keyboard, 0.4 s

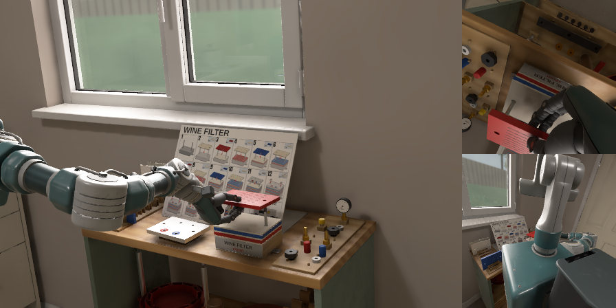R -25 559 1479, 74 9 66, -7 100 -5, 5, tips 15 36 124, 24 56 125, 6 56 125, -10 43 56, -22 42 51. Base. Camera 701, -2 27 96, 100 7 0

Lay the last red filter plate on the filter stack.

> f13 w1 x5
